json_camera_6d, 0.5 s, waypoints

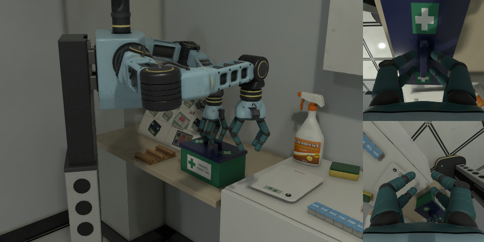R 190 67 1153, 0 95 30, -100 1 -3, 29, tips 19 -23 131, 19 23 131, -19 23 131, -19 -23 131. L 117 66 1507, -1 95 30, 76 -19 62, 26, tips 19 21 131, 19 -21 131, -19 -21 131, -19 21 131. Base. Camera 669, 0 -95 -31
{"right": {"position": [0.190, 0.067, 1.153], "rotation": [0.034, 0.303, -0.952, -0.999, 0.010, -0.032], "gripper": 0.029, "thumb": [0.019, -0.023, 0.131], "index": [0.019, 0.023, 0.131], "middle": [-0.019, 0.023, 0.131], "ring": [-0.019, -0.023, 0.131]}, "left": {"position": [0.117, 0.066, 1.507], "rotation": [-0.651, -0.230, 0.724, 0.759, -0.189, 0.623], "gripper": 0.026, "thumb": [0.019, 0.021, 0.131], "index": [0.019, -0.021, 0.131], "middle": [-0.019, -0.021, 0.131], "ring": [-0.019, 0.021, 0.131]}, "base": [0.000, 0.000, 0.000]}

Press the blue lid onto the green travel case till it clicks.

{"right": {"position": [0.190, 0.066, 1.153], "rotation": [0.034, 0.303, -0.953, -0.999, 0.010, -0.032], "gripper": 0.030, "thumb": [0.019, -0.023, 0.131], "index": [0.019, 0.022, 0.131], "middle": [-0.019, 0.023, 0.131], "ring": [-0.019, -0.022, 0.131]}, "left": {"position": [0.117, -0.016, 1.481], "rotation": [-0.651, -0.231, 0.723, 0.759, -0.190, 0.623], "gripper": 0.026, "thumb": [0.019, 0.021, 0.131], "index": [0.019, -0.021, 0.131], "middle": [-0.019, -0.021, 0.131], "ring": [-0.019, 0.021, 0.131]}, "base": [0.000, 0.000, -0.001]}
